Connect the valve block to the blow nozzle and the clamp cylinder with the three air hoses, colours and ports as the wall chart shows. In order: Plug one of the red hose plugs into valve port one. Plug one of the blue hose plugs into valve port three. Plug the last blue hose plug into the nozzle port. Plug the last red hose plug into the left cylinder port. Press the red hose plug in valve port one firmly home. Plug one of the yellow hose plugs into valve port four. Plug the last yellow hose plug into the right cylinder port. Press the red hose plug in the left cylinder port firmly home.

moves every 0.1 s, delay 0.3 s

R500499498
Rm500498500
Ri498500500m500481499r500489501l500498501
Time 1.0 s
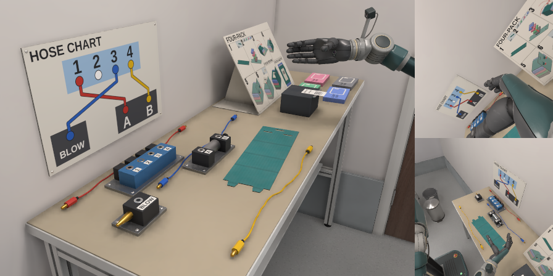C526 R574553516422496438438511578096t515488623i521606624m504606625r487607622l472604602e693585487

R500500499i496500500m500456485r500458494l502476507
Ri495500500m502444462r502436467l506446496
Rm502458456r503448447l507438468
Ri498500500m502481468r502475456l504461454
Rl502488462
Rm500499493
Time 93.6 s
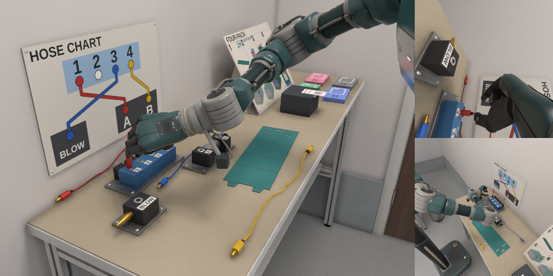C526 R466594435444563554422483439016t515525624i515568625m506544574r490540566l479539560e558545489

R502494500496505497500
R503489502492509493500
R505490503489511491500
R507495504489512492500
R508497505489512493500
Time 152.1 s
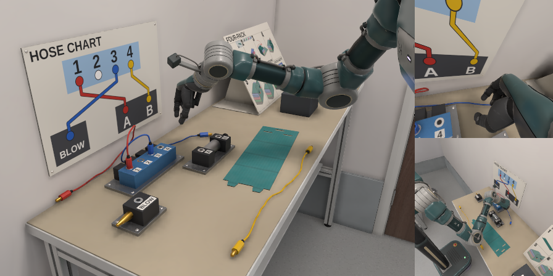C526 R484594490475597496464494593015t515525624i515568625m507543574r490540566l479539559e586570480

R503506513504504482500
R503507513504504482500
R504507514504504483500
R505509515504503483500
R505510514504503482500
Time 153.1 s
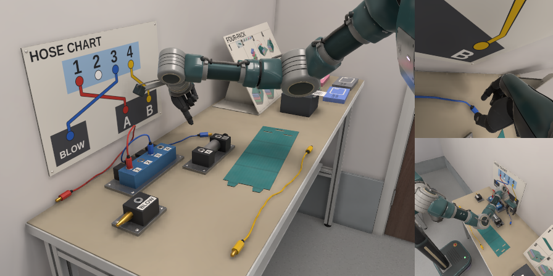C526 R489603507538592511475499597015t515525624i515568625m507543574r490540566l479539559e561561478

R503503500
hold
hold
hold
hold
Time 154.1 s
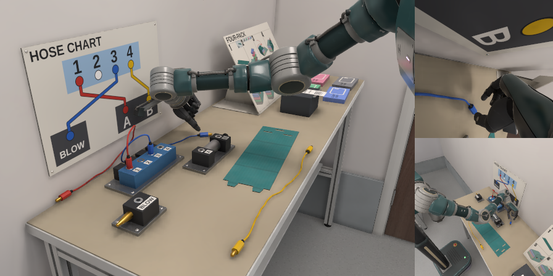C526 R495612512556582513477500597015t515525624i515568625m507543574r490540566l479539559e556559475

hold
hold
R501500499
hold
R501502499
R501503499t501500500
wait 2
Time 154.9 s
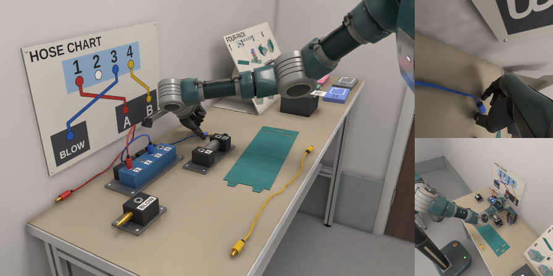C526 R498618513556582514476500597015t515525624i515569625m507543574r490540566l479539559e559561475

R501501499
R501500499t501503500i500498500
Rt501505500i500496500
hold
Rt501505500i500495500
Rt501505500i501495500
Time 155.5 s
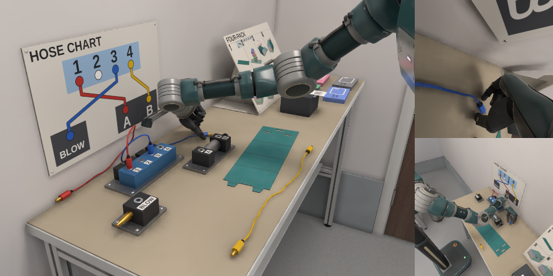C526 R497618513556582514476500597015t514525624i515568625m507543574r490540566l479539559e559561475

Ri501494500
Rt501505500i501493500
Rt501505500i501492500
Ri501491499
R502501498t500505500i501489499
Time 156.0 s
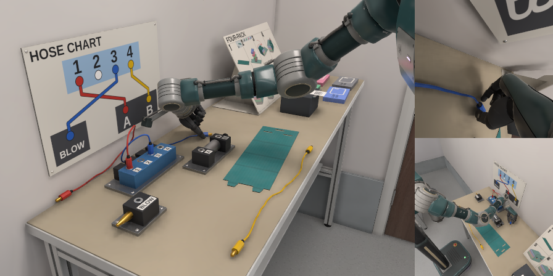C526 R497618513556582514476500597008t515532624i515566626m507543574r490540566l479539559e559561475

Rt500499500i502489499
Rt500503499i501491498
Rt501512496i503484494m500501498r500500498l500500498
Rt502521492i504479491m500500497r500500497l501500497
Rt503525490i504477489m500500497
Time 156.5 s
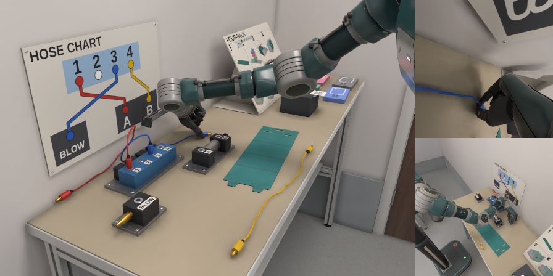C526 R497618513555582514476500597003t515534625i515561628m507543574r490540566l479539559e559561476

Ri505475489m500500497r500500497l501501497
Rt502522492i503474489m500500497r500500497
Rt503521492m500500497l501501498
Rm500500497r500500497l500500498
hold
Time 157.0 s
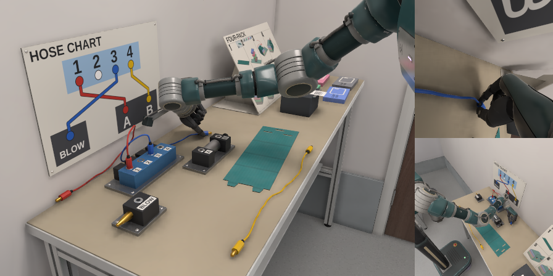C526 R498617513555582514476500597000t515537624i516559627m507543570r490540562l479539556e559561476

Rt504522491m500500497r500501497l500500498
hold
R499502497m500500497r500501498l500501498
R499499497
R499494497
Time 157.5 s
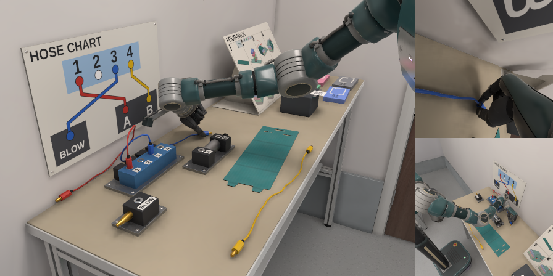C526 R498617513556582514477499597000t515537624i518559627m507544566r490541558l479540553e559561476

R500485498t504522492m500501499r499501499l500501499
R502477499t504519493i501478491
R502482499t504513496i499484494
Rt504511497i498486495m500501499r500501499
hold
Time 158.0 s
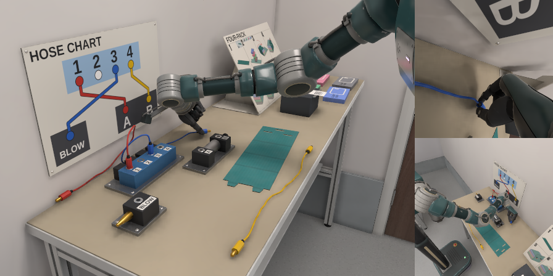C526 R497614513556582514476500597000t515537624i519559627m507544563r490542557l478541551e559561476

Ri501487496
Rt501513496i502488496
R501497498t500514496i502486496m500500501
R505485497499498504500t500517494i503483494
R509469496498496509500
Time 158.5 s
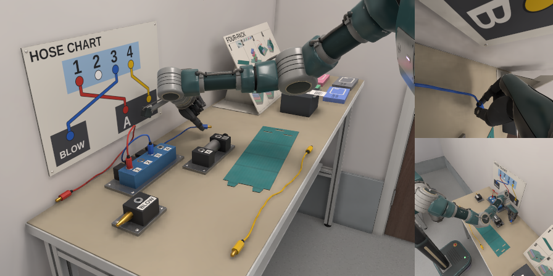C526 R498611513556582514476500597002t518535625i516559626m507545562r490543556l478542551e560560478

R514455496497494512500t500518493i503481493
R515448495496493513500t501521492i504478491
R513445494496493514500t501524490i505475489e530489523
R511445493495493514500t501527488i505472487e526487521
R509447493494493514500t502530487i506470486
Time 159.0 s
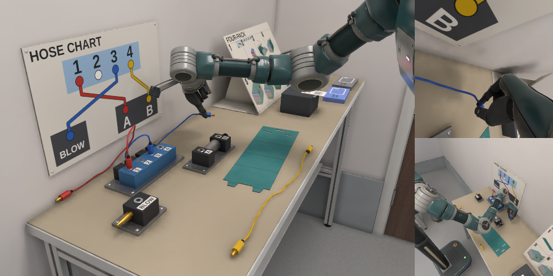C526 R501597512544589514469500595001t518536625i515559627m507545563r490543556l478542551e569560484

R506450493493493515500t502532485i507467484
R504452492493492515500
R503454490493492515500
R503457487492492515500t501530486i506469485
R502461484492492515500t499522491i504477490m500500499e510496505
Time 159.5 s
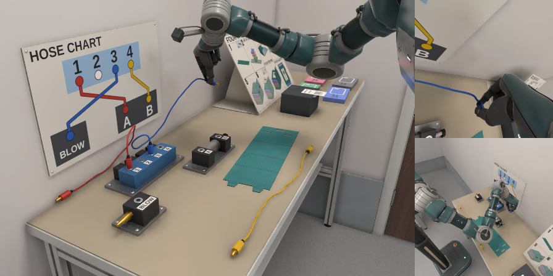C526 R505571509517598508457500590000t518536625i516558626m507545563r490543556l478542551e583555494

R501465478492492514500t499517494i503481493e511492508
R501469471491492514500t499516494i502482493r500501500e514487511
R500475463490492514500e518484512
R500482457490492514500t502520493i504479492e518489508
R499489451489492513500t502523491i504476490m500500501e511503500
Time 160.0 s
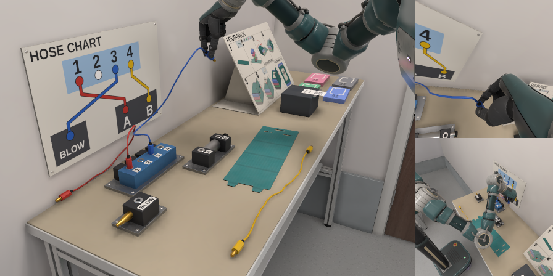C526 R505550500491599495444499583001t516536625i516559627m507545562r490543556l478542551e588552498

R497494448489491513500t503526489i505474488e503517490
R493499447489491513500t504528487i504470486e499524484
R491501448489492512500t504527488i502472487
R488504449488492511500t504519493i503480493m500500499
R484507450488492511500t504516495i503483494
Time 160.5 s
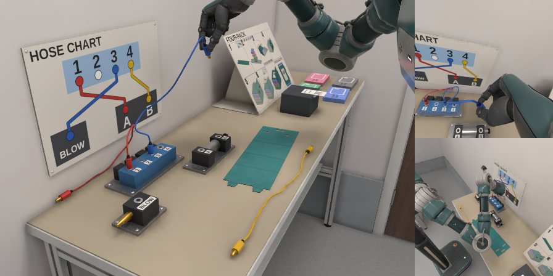C526 R504543475470592474432499574001t514536624i518558627m507545563r490543556l478542551e593550499

R480511451488492511500
R478515453488492511500t503518494i501480493
R476520457489493510500t503521492i502478491m500500501
R474525460490494509500t504525490i504475489
R473531464492495507500t504527488i505472487
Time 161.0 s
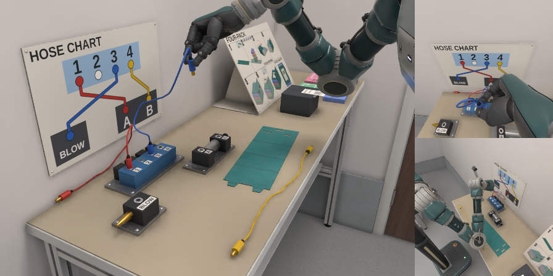C526 R495546449459577450422500563001t516536625i517559627m507545562r490543556l478542551e590564488

R474536468494496505500t504530486i506470486
R476542473494497504500t505533484i507468484
R479546478495497504500
R484550483497498503500t504532485
R489552488
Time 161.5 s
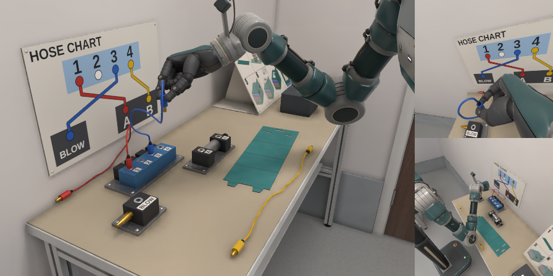C526 R482561429456562435416499555001t516536625i516558627m507545563r490543556l478542551e589577471

R494550492
R498545495
R500537498
R500529498
R500516499t502530486i506468484
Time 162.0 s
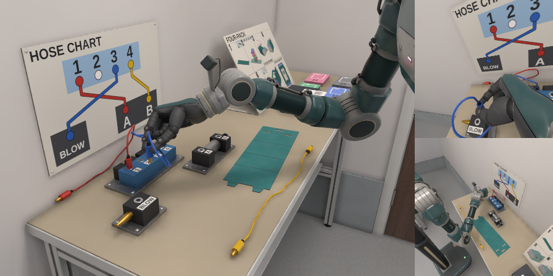C526 R475586422456558431415499553000t516536625i516558626m507545563r490543556l478542551e594583461

R501506499t501522492i505475490m500500499
Rt500516494i503481493
hold
hold
hold
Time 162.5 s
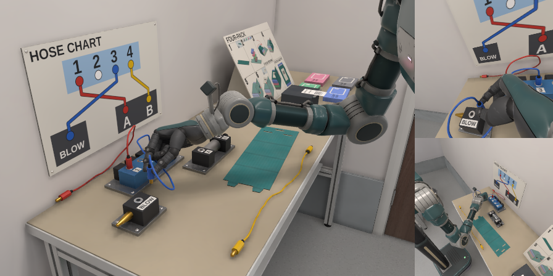C526 R475596422456558431415499553001t516536625i516559627m507545562r490543556l478542551e597584458

R493503485502500502500
R486506473503500503500
R485506472503500502500t502518494i504479492m500500501
R490504481503500502500t501517495i503481493
R496502491
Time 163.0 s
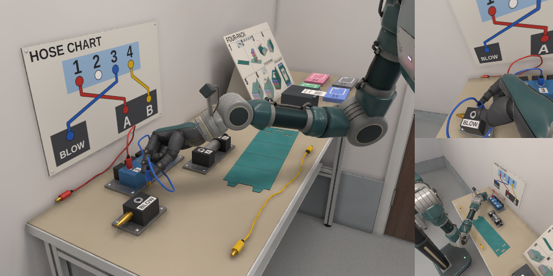C526 R473597419455558432415497553001t515535625i515559627m507545562r490543556l478542551e597585456

hold
hold
hold
hold
hold
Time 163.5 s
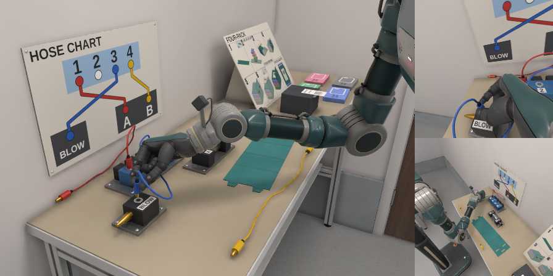C526 R469599412454559434415493553001t514535625i516558627m507545563r490543556l478542551e593587448

hold
R501500499
hold
hold
R500499499498500495500e493498508
R499498499496500491500
R499497499497500493500t502519493i504479492
Rt502517494i503481493
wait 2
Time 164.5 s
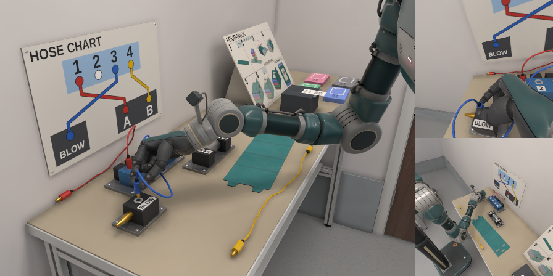C526 R469599412458560432415502553001t514535625i516558627m507545563r490543556l478542551e591586450

hold
R501502499
R501503499
R501505499
R501505499
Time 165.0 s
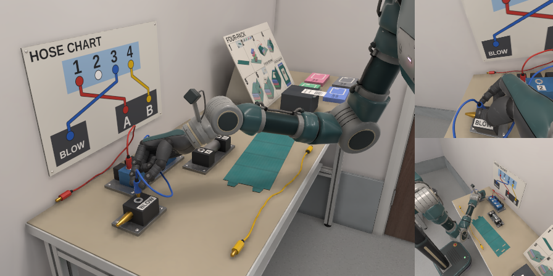C526 R469598412459560432415503553001t514535625i515558627m507545563r490543556l478542551e590586450

R501506499
R501505499
hold
R501502499t502520493i504478492
Rt503523491i505475490
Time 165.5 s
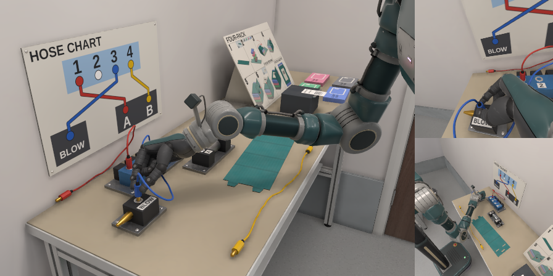C526 R469601412459560432415502553001t514535625i516558627m507545563r490543556l478542551e590586450

Rt503526489i505472487
Rt504529487i506469485
Rt504533484i507465482
R501502498501500501500
R501503498502500502500
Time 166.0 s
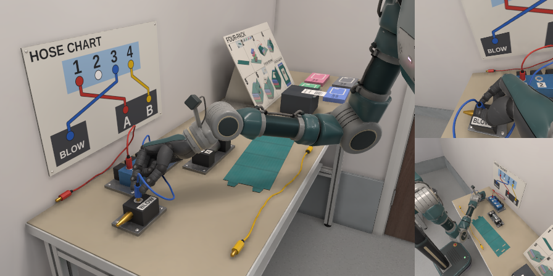C526 R469601412459560432415502553001t515535625i516558627m507545563r490543556l478542551e590586450

R501505497502500502500t504533485
R501506498502500502500
R501506498502500502500
R502506499502500502500
hold
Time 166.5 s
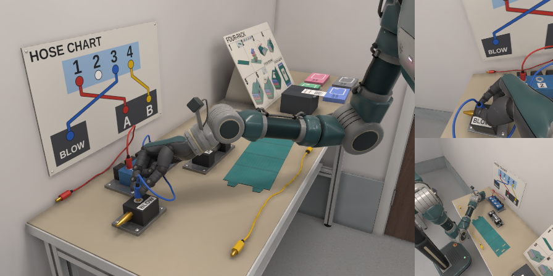C526 R469602412457560432415499553001t515536625i516557627m507545563r490543556l478542551e591587450

hold
R501504499
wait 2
R500502499
R500501499t503526490i505473488
Rt501509497i502491497
Rt500499500i500501500
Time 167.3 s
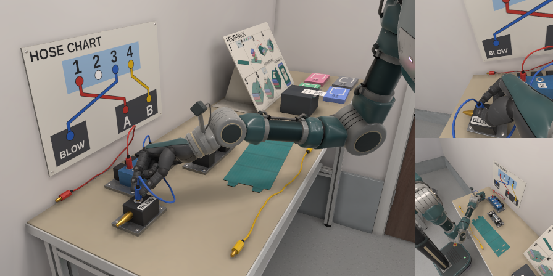C526 R469602412455560433415495553001t515536625i516557627m507545563r490543556l478542551e592587449

Rt500499500i500501500
Rt500498500i500502500
Rt500498500i500502500
Rt500495499i499505499m500500502r500499501l500499501
Rt500495500i499506499m500501504r500500503
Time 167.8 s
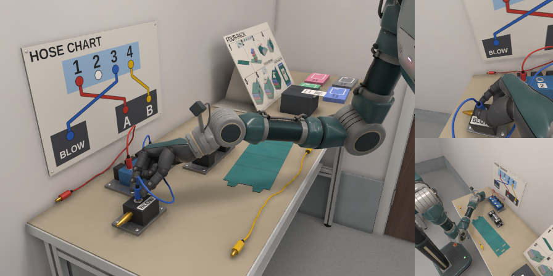C526 R469603412455560434415496553004t515533625i516560627m507545563r490543556l478542551e592587449

Rt500497500i499504499m500499505r500499504l500499504
Ri500501500m499498507r500498507l501499504
R500499499501500501500t500501500i500499500l501499506
R501498499505500507500m499499505r500500503
R502497498509500512500m500500502r500500502l500499504
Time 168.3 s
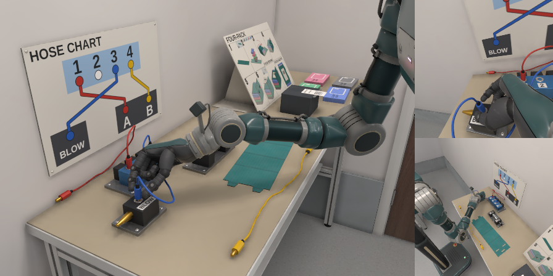C526 R469603412455560434415496553012t515528625i515565626m507545567r490543559l478540553e592587449

R503496497510500515500m500500502r500500502l500500502
R503495496510500516500
R503496496510500517500r500499501
R503497497510500516500r500499501
R502499498507500510500
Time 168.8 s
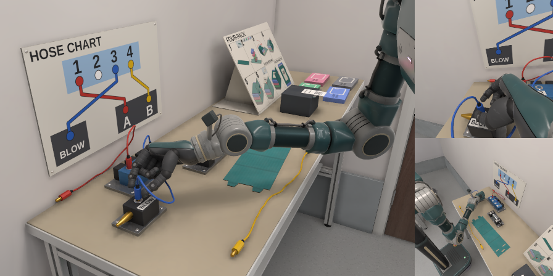C526 R469601412445559440418475551010t515529625i515565626m506543573r490541565l478539559e596588446

hold
hold
hold
R501500498
R501501497t500504500i500496500
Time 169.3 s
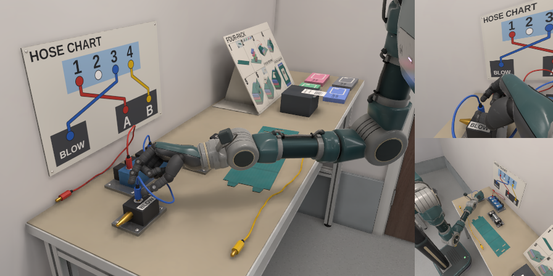C526 R470600412435554447424455547010t515529625i515565626m506543574r490540566l479539559e601589441

Rt499506500i500493500
Rt500506500
Rt500506500i501493500m500500501
Rt500502499i500496499
Rt501513496i502486495m500500499r500500499l500500499
Rt502523490i504476489m500500497r500500497l500500497
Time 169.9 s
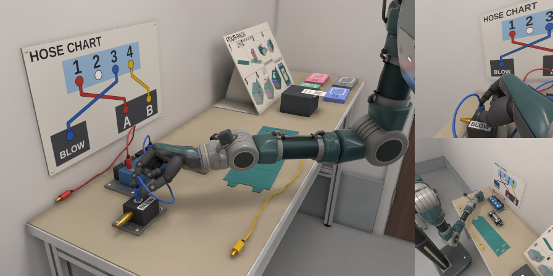C526 R470600411435554447424455548003t515533625i515560626m506543574r490540566l479539559e601589440

Rt504530486i506471485l501500497
Rt503531486i505470485m500500497r500500497
R500500499500500500500t503530487m500500497r500500497l501501498
R500502499499500499500t503526489i504474488m500500497l501501498
R500504500499500498500t502519493i503481492m500500497r500500497l500500498
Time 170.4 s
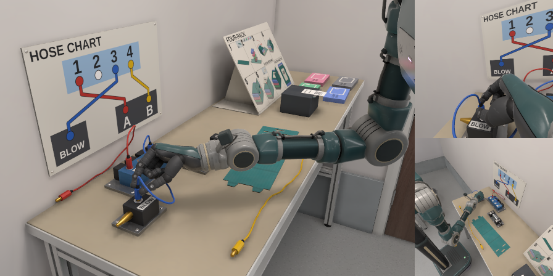C526 R470601411435554447424455548000t516536624i518557626m506543572r490540564l478539557e601589440

R500506500498500497500t502520492i503479491m500500497r500500497l500500498
R500506500499500497500t502523491i503476490m500500497l500500498
Rt501526489i501473487m500500497r500501497l500501498
Rt502528487i504471485m500500497l500501498
Rt503529487i506469485m500501498
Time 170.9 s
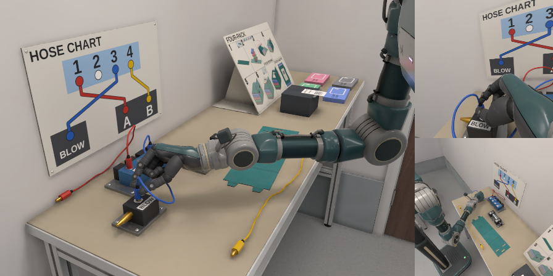C526 R470601411436554446423458548000t517536624i520557626m506543567r490540560l479540554e600589441

Rr499501499l500501499
Rm500501499
R502505498
R503504497i506469484m500501499r500502499
R504504497
